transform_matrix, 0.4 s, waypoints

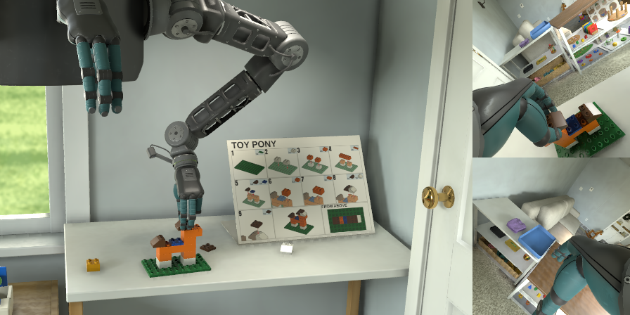R 632 -72 1355, 0 0 -100, 100 0 0, 96, tips 15 -12 123, 21 106 124, 4 106 125, -13 107 122. L -17 291 900, 0 -1 -100, -99 10 -1, 25, tips 15 -25 124, 23 -65 125, 6 -65 125, -10 -43 56. Base. Camera 1579 -300 1535, -88 40 -26, 41 91 3
right matrix: -0.001 1.000 -0.001 0.632 1.000 0.001 0.001 -0.072 0.001 -0.001 -1.000 1.355; gripper: 0.096; thumb: 0.015 -0.012 0.123; index: 0.021 0.106 0.124; middle: 0.004 0.106 0.125; ring: -0.013 0.107 0.122
left matrix: -0.100 -0.995 0.005 -0.017 -0.995 0.100 -0.011 0.291 0.011 -0.006 -1.000 0.900; gripper: 0.025; thumb: 0.015 -0.025 0.124; index: 0.023 -0.065 0.125; middle: 0.006 -0.065 0.125; ring: -0.010 -0.043 0.056
base: 0.000 0.000 0.000

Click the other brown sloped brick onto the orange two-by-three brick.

right matrix: -0.001 1.000 -0.001 0.632 1.000 0.001 0.000 -0.073 0.000 -0.001 -1.000 1.355
left matrix: -0.108 -0.994 -0.002 -0.017 -0.994 0.108 -0.005 0.293 0.005 0.001 -1.000 0.890; gripper: 0.011; thumb: 0.018 -0.059 0.111; index: 0.021 -0.047 0.119; middle: 0.005 -0.047 0.117
base: 0.000 0.000 -0.001
